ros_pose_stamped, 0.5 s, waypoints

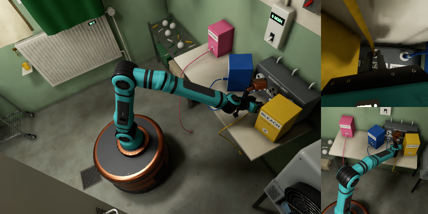R 912 -176 859, 86 8 -50, -26 92 -29, 14. Base. Camera 434 -787 1888, -6 59 -80, 97 -15 -19
pose: {position: {x: 0.9122, y: -0.1764, z: 0.8588}, orientation: {x: -0.190, y: 0.846, z: -0.061, w: 0.495}}
gripper: {position: 0.0142}
base: {forward: 0.0000, left: 0.0000, turn_left: 0.000}

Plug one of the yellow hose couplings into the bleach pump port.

pose: {position: {x: 0.9335, y: -0.1695, z: 0.8568}, orientation: {x: -0.173, y: 0.852, z: -0.031, w: 0.493}}
gripper: {position: 0.0000}
base: {forward: 0.0001, left: -0.0002, turn_left: -0.001}
